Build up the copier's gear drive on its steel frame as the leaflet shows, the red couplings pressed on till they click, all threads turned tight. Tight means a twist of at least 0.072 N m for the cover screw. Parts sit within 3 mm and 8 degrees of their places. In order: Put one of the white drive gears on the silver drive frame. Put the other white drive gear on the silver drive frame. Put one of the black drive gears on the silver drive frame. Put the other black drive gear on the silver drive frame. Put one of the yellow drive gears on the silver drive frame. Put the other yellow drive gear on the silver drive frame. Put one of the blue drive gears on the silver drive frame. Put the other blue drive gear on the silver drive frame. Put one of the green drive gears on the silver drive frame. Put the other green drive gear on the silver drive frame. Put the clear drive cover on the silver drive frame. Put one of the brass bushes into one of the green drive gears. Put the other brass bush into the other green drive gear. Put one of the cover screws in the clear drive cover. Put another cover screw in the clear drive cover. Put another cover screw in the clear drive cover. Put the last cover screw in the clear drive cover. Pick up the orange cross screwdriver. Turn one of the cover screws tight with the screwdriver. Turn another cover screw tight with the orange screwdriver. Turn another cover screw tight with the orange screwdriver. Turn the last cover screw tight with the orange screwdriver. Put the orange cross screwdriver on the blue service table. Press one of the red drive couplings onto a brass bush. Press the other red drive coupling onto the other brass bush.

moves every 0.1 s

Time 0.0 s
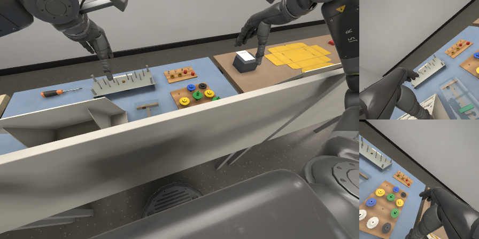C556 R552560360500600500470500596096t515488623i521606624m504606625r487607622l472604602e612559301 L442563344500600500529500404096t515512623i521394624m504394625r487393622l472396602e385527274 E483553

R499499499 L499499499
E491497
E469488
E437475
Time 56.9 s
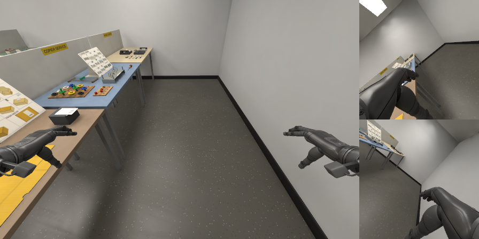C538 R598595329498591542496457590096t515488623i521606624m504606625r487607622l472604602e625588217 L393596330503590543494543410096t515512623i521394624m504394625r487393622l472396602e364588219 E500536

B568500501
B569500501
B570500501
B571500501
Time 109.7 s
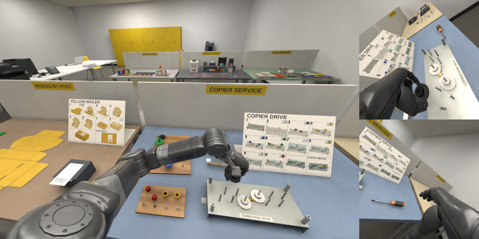C532 R636598243525591535552458574096t515488623i521606624m504606625r487607622l472604602e588590139 L551624336500600500402500478026t515482624i515425625m506455563r490457556l478458551e454602337 E538530

L542496467500501500500
L542495468
L541496469500501500500
L533497475e537496491
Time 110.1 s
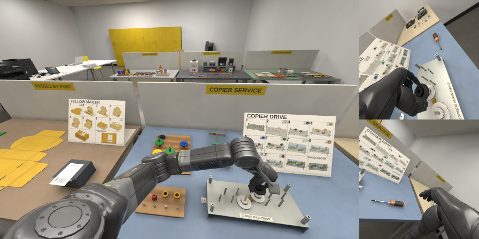C532 R636598243524591535552458574096t515488623i521606624m504606625r487607622l472604602e588590139 L568623322499600500402499479026t515482624i515425625m506455563r490457556l478458551e473602333 E538530

L523500482
L512503490
L503505497
L499504500
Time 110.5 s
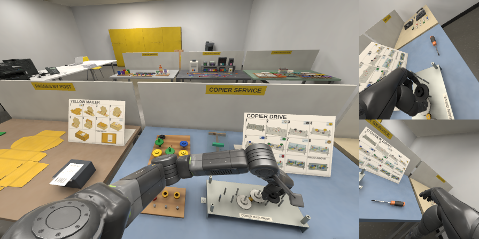C532 R636598244524591535552458574096t515488623i521606624m504606625r487607622l472604602e588590139 L575624317499600500402499479026t515482624i516425625m506455563r490457556l478458551e480602331 E538530

hold
hold
hold
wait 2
L497499501
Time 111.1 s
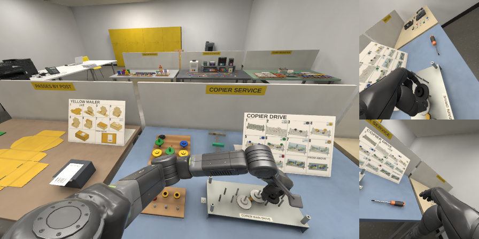C532 R636598244524591535552458574096t515488623i521606624m504606625r487607622l472604602e588590139 L575624317499600500402500479026t515482624i516425625m506455563r490457556l478458551e479603331 E538530

hold
hold
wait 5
L499498500
L499499500499501499500
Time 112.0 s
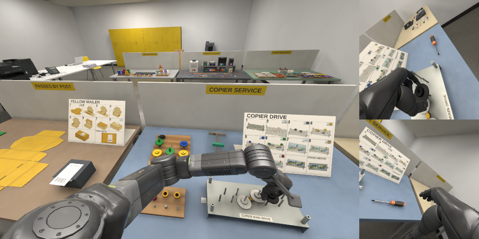C532 R636598244524591535552458574096t515488623i521606624m504606625r487607622l472604602e588590139 L574624317500600500402500479026t515482624i516425625m506455563r490457556l478458551e479603331 E538530

L499501500
L499504500
L500504500
L500503500
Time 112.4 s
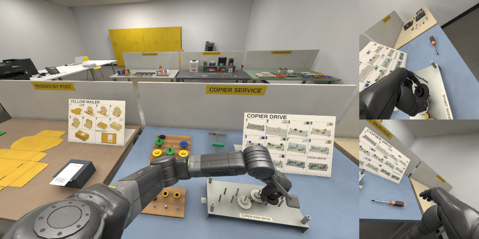C532 R636598244524591535552458574096t515488623i521606624m504606625r487607622l472604602e588590139 L575626317500600500402500480026t515482624i515425625m506455563r490457556l478458551e478603330 E538530

hold
Lt502484498
L499499501
hold
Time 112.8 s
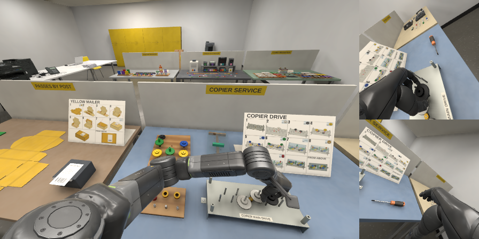C532 R636598244524591535552458574096t515488623i521606624m504606625r487607622l472604602e588590139 L575626317500600500402500480026t516482625i515425625m506455563r490457556l478458551e478604330 E538530

L499500501
L499506500
L499514500
L499518500
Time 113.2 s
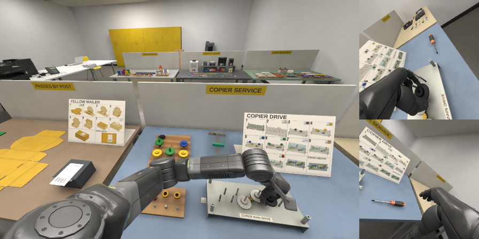C532 R636598244524591535552458574096t515488623i521606624m504606625r487607622l472604602e588590139 L574630317500600500402500480026t516482625i515425625m506455563r490457556l478458551e478605330 E538530

L499518500
L499515501
L499512500
L499506500
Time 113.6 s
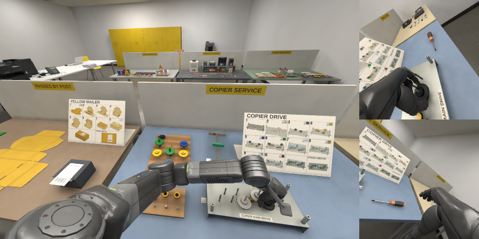C532 R636598244524591535552458574096t515488623i521606624m504606625r487607622l472604602e588590139 L574636317500600499402500480026t516482625i515425625m506455563r490457556l478458551e476608328 E538530

L499503500t500488498i501512498
Lt500496500i500504500
Lt500501500i500499500
Lt500501500i500499500
Lt500502500i500499500
Lt500502500i500498500
Lt500503500i500497500
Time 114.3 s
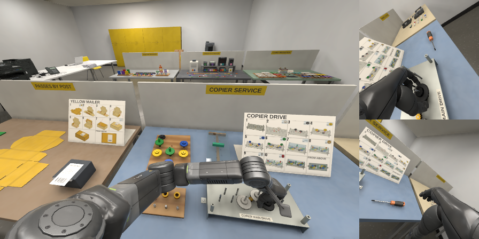C532 R636598244524591535552458574096t515488623i521606624m504606625r487607622l472604602e588590139 L574636317500600499402500480031t516485625i515422625m506455563r490457556l478458551e476608328 E538530

Lm500500501r500500501l500500501
Li500499500m500501505r500500503l501502503
Lt499500500m500502507r500501504l501503504
Lm500501507r500502507l500501503
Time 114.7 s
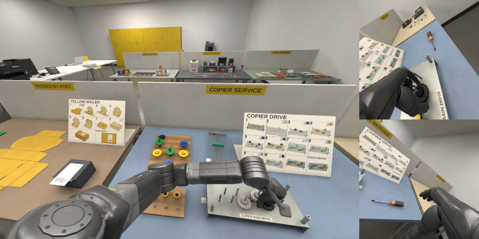C532 R636598244524591535552458574096t515488623i521606624m504606625r487607622l472604602e588590139 L574636317500600499402500480033t516487625i515421625m506457569r490458559l478460554e476608328 E538530

Lm500500506r500501504l500500502
Lm500499504r500499503l500500502
Lr500500502
L500497501m500499503l501500502
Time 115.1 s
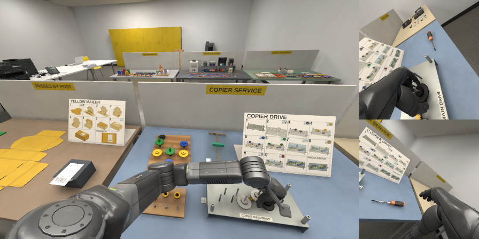C532 R636598244525591535552458574096t515488623i521606624m504606625r487607622l472604602e588590139 L574636317500600500402500480032t515486625i515421625m506457572r490459564l478460557e476608328 E538530

L500492501m500499503
L500482502r500501501l500500502
L498473502
L493473509500499500500t500502500i500498500r500500501
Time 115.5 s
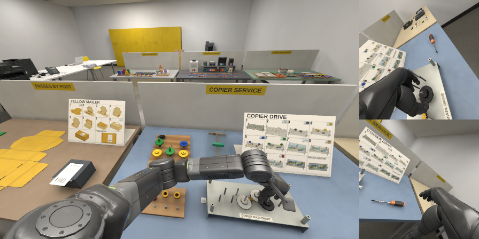C532 R636598244524591535552458574096t515488623i521606624m504606625r487607622l472604602e588590139 L574628317500600500402500480033t515486625i515421625m506456575r490460565l478460559e477606330 E538530

L484481520500497500500m500500499l501501501
L475490532500496500500i500498500
L468497541500496500500
L465501545500496500500e462493513
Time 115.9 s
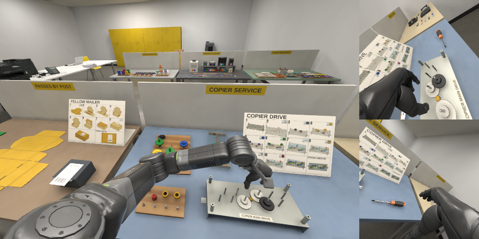C532 R636598244524591535552458574096t515488623i521606624m504606625r487607622l472604602e588590139 L564625331501600500403501475036t515488625i515418625m506456574r490460566l479461559e468603334 E538530

L464502545500495501500
L465502545500495500500
L464502546500495500500
L465502546500495500500
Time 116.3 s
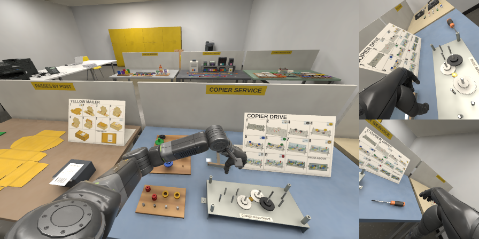C532 R636598243524591535552458574096t515488623i521606624m504606625r487607622l472604602e588590139 L550626349500600500405500468036t515488625i515418625m506456574r490460566l479461559e453600338 E538530

L464502546500495500500
L464502546500495500500
L464502547500495500500
L465503546500495500500
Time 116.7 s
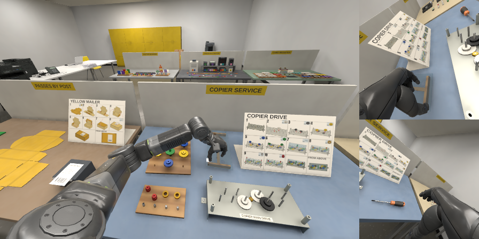C532 R636598243524591535552458574096t515488623i521606624m504606625r487607622l472604602e588591139 L536627368500600500408500462036t515488625i515418625m506456574r490460566l479461559e441597338 E538530

L465503546500495500500
L464502545500495500500
L462502543500495500500
L460502541500495500500
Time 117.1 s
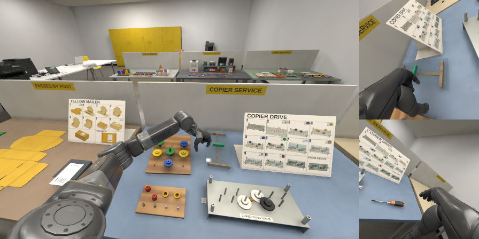C532 R636598243524591535552458574096t515488623i521606624m504606625r487607622l472604602e588591139 L521628386500600500411500455036t515488625i515418625m506456574r490460566l479461559e434594338 E538530

L457502537501494500500
L454502535501494500500
L453503533500494500500
L453503533500494501500
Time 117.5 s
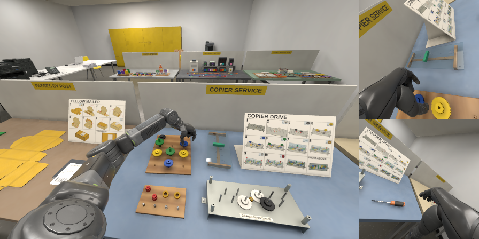C532 R636598243525591535552458574096t515488623i521606624m504606625r487607622l472604602e589590139 L502629401500600500415500448036t515488625i515418625m506456574r490460566l479461559e426591337 E538530

L453503532500494501500e485490498
L454503532500494500500
L454502533500493500500
L453503533501493500500
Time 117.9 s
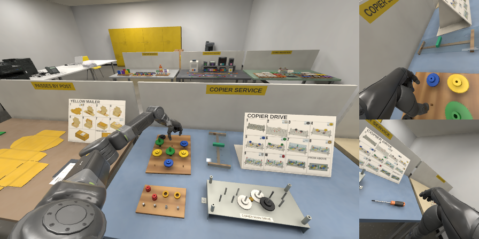C532 R636598243525591535552458574096t515488623i521606624m504606625r487607622l472604602e589590138 L483631414500600500420500440036t515488625i515418625m506456574r490460566l479461559e422588337 E538530

L453502533501494500500
L455504531500494500500
L459506529500494501500
L468510522500496501500
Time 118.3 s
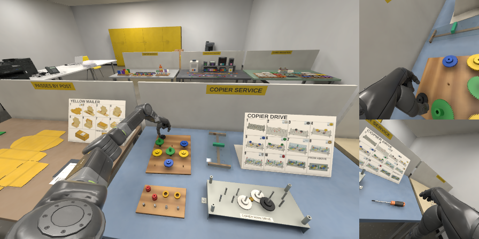C532 R636597243525591535552458574096t515488623i521606624m504606625r487607622l472604602e589590138 L465633427500600500425500434036t515488625i515418625m506456574r490460566l479461559e425586338 E538530

L482513512
L494514505501499500500
L499511501
L500507500
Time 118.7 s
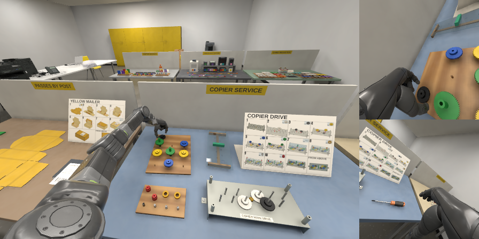C532 R636598243525591535552458574096t515488623i521606624m504606625r487607622l472604602e589590138 L462638429500600500426500433036t515488625i515418625m506456574r490460566l479461559e428586339 E538530

L501503500
hold
hold
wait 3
L501499499
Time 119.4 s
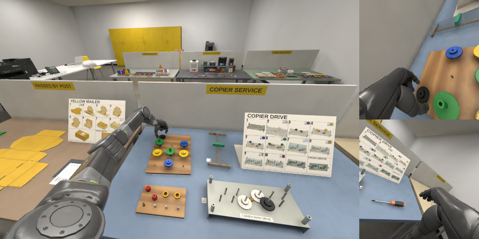C532 R636598243525591535552458574096t515488623i521606624m504606625r487607622l472604602e589590138 L462639429500600500426500433036t515488625i515418625m506456574r490460566l479461559e428587339 E538530

hold
hold
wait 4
L500500501500498500500
L500500502500495500500
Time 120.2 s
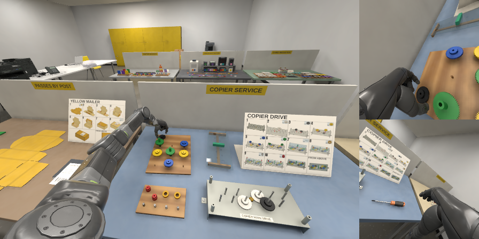C532 R636598243525591535552458574096t515488623i521606624m504606625r487607622l472604602e589590138 L462639429500600500427500432036t515488625i515418625m506456574r490460566l479461559e428587339 E538530

L499500505500490500500
L498499507500486500500
L498500506499487500500
L498500505500490500500
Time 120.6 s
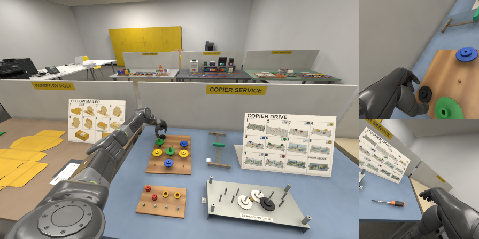C532 R636598243525591535552458574096t515488623i521606624m504606625r487607622l472604602e589590138 L462639431500600500440500420036t515488625i515418625m506456574r490460566l479461559e427587339 E538530

L499499504500493501500
L500499502500495501500
L500499501500497500500
hold
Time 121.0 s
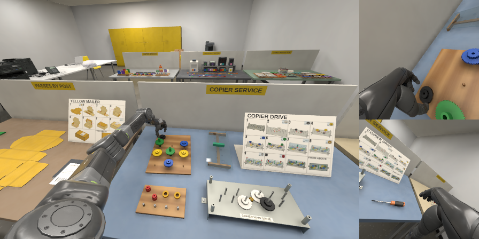C532 R636598243525591535552458574096t515488623i521606624m504606625r487607622l472604602e589590138 L461639432500600500445500417036t515488625i515418625m506456574r490460566l479461559e427587339 E538530

hold
hold
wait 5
L501505500
L501510500500499500500
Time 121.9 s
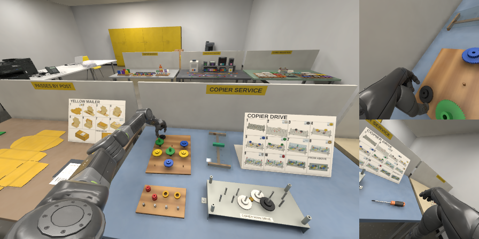C532 R636598243525591535552458574096t515488623i521606624m504606625r487607622l472604602e589590138 L461641432500600500445500417036t515488625i515418625m506456574r490460566l479461559e427587339 E538530

L501513500
L501512500
L501509500
L500507500
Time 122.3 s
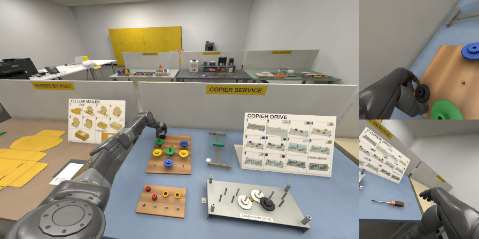C532 R636598243525591535552458574096t515488623i521606624m504606625r487607622l472604602e589590138 L462645432500600500446500416036t515488625i515418625m506456574r490460566l479461559e429589339 E538530

hold
L500502499
hold
Lt500495500i500505500
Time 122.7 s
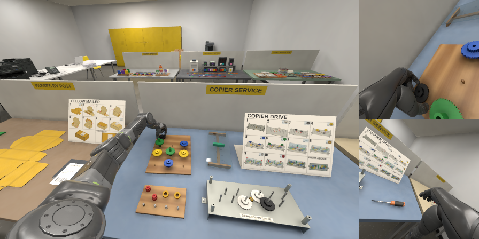C532 R636598243525591535552458574096t515488623i521606624m504606625r487607622l472604602e589590138 L462646432500600500446500416036t515488625i515419625m506456574r490460566l479461559e429590339 E538530

hold
Li500505500
Lt500496500i500505500
Lt500495500i500505500
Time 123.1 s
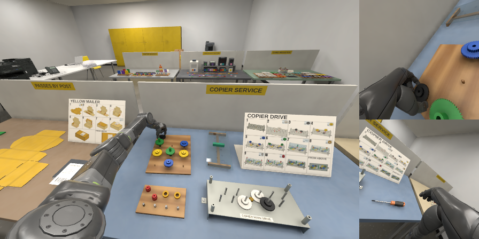C532 R636598243525591535552458574096t515488623i521606624m504606625r487607622l472604602e589590138 L462646432500600500446500416028t515483625i515424626m506456574r490460566l479461559e429590339 E538530

Lt500497499i500503499
Lt500492498i501508498m500500499r500500498l500499499
Lt501486497i502514497m500500497r500500497l500500497
Lt501484497i502515497r500500497l501500497
Lt501484497i502516497m500500497r500500497l501499497
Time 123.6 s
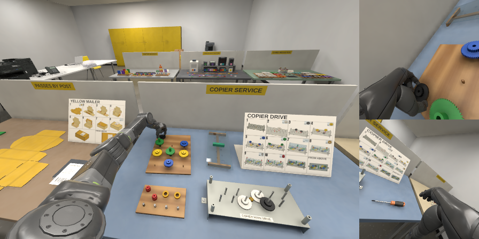C532 R636598243525591535552458574096t515488623i521606624m504606625r487607622l472604602e589590138 L462646432500600500446500416026t515482624i515426625m506456571r490460563l479461557e429590339 E538530

Lm500500497r500500497l501499498
Lm500500497r500500497l500500498
Lm500500497r500500497l500500498
L501498500
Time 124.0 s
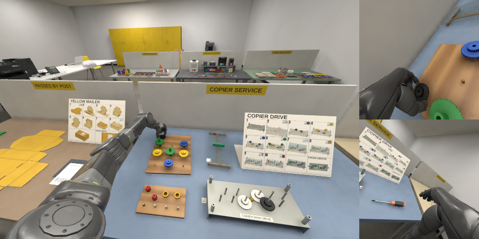C532 R636598243525591535552458574096t515488623i521606624m504606625r487607622l472604602e589590138 L462646432500600500446500416026t515482624i516426625m506456568r490460560l479460554e429590339 E538530

L500493500m500500497r500499497l500499498
L501487500
L503479498m500500497l500499498
L508474494500501500500e487490499
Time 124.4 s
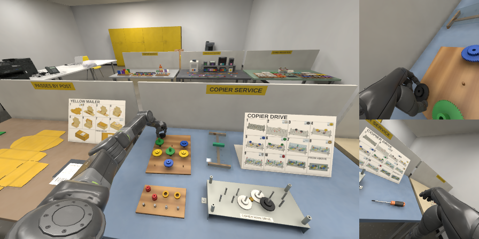C532 R636598243525591535552458574096t515488623i521606624m504606625r487607622l472604602e589590138 L462642432500600500446500416026t515482624i516426625m506456564r490459557l479459552e428589339 E538530

L518477485500504500500m500499498r499499499l500499499
L529483476500507500500
L537490469500509500500
L542492467500509500500
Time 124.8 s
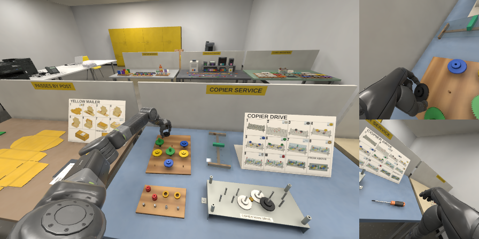C532 R636598243525591535552458574096t515488623i521606624m504606625r487607622l472604602e589590138 L472635424500600501439500421026t515482624i516426625m506455562r490458556l478458551e421587337 E538530

L543493466499509500500
L542493466499509500500
L543492466500510499500
L543492466500510499500
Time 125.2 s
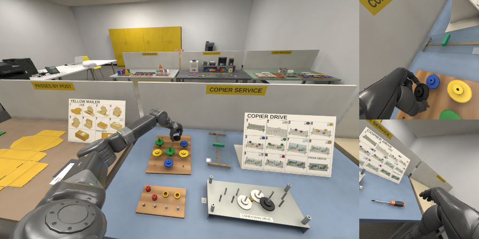C532 R636598243525591535552458574096t515488623i521606624m504606625r487607622l472604602e589590138 L490632410500600500429500430026t515482624i516426625m506455562r490458556l478458551e420589336 E538530

L542492466499509500500
L542493466499509500500e510502504
L540493463500509500500
L535493461500508500500
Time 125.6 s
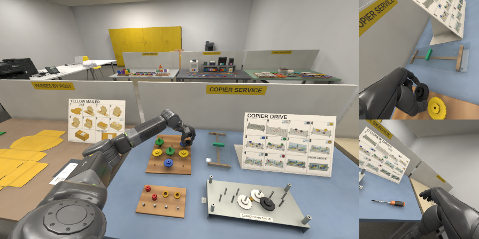C532 R636598243524591534552458574096t515488623i521606624m504606625r487607622l472604602e589590138 L506629395500600500421500439026t515482624i516426625m506455562r490458556l478458551e424590337 E538530

L532493457500508500500
L530494454499507500500
L529495454499507500500
L529495454500507500500t502484497i501515497r500499500
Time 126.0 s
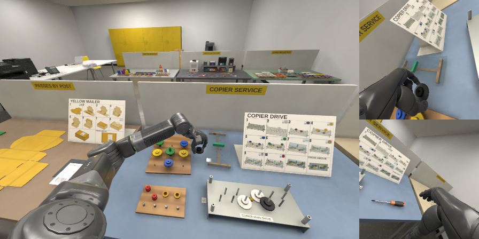C532 R636597243525591535552458574096t515488623i521606624m504606625r487607622l472604602e589590139 L519626377499600500415500448026t515482624i516426625m506455562r490458556l478458551e427592337 E538530

L529495455500507500500
L528494455500507500500
L529494455499507499500
L529494454499507499500
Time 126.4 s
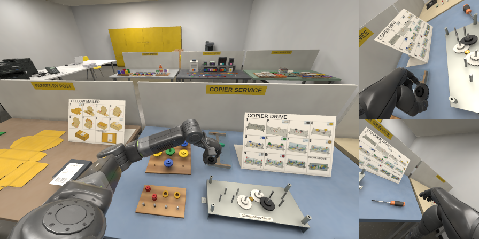C532 R636597243525591535552458574096t515488623i521606624m504606625r487607622l472604602e589590139 L531624358500600500410500457026t516482624i515426625m506455562r490457556l478458551e434596337 E538530

L529494454499507500500
L528494455500507500500
L528495454500507500500
L527495456500507500500
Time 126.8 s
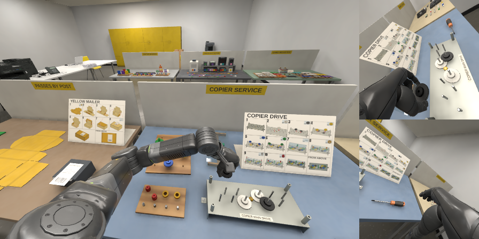C532 R636598243525591535552458574096t515488623i521606624m504606625r487607622l472604602e588590139 L542622339500600500406500466026t516482624i515426625m506455562r490457556l478458551e445600338 E538530

L523496464500506500500
L516500475499504500500e519501499
L508503487e509501499
L502505496
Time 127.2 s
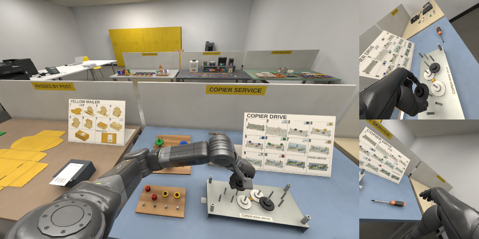C532 R636598243524591535552458574096t515488623i521606624m504606625r487607622l472604602e588590139 L550622327500600500404500471026t516482624i515426625m506455562r490457556l478458551e454601337 E538530

L499504500
L499502501
hold
hold
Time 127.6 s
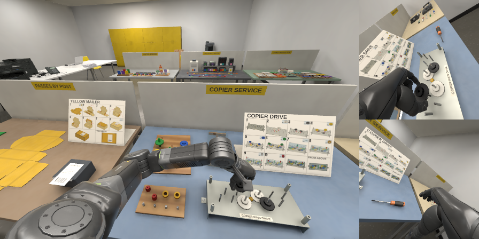C532 R636598243524591535552458574096t515488623i521606624m504606625r487607622l472604602e588590139 L550624327500600500404500471026t516482624i515426625m506455562r490457556l478458551e454602337 E538530

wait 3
L498499501
L498500502t500485497
hold
hold
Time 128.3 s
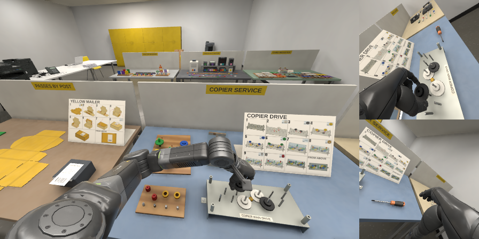C532 R636598243524591535552458574096t515488623i521606624m504606625r487607622l472604602e588590139 L550624327500600500404500471026t516482624i515426625m506455562r490457556l478458551e454602337 E538530

hold
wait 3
L499499500501500500500
L500499500
L501501500
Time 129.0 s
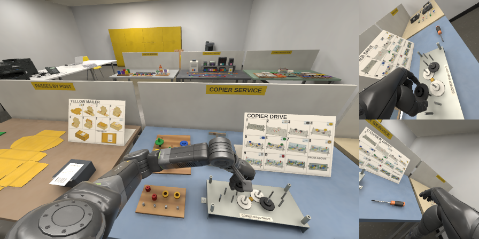C532 R636598243524591535552458574096t515488623i521606624m504606625r487607622l472604602e588590139 L550624327500600500404500471026t516482624i515426625m506455562r490457556l478458551e454602337 E538530

L500503500
L499504500
L499504501
L499504501
